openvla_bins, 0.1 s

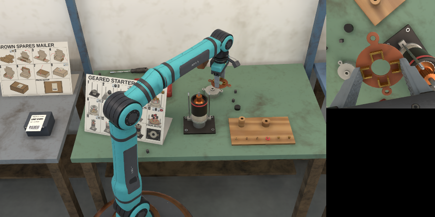R 268 -132 1788, 7 73 68, -46 63 -62, 60. Base. Camera 1391, -7 -73 -68

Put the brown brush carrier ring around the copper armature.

114 130 121 127 118 118 117 128 128 128
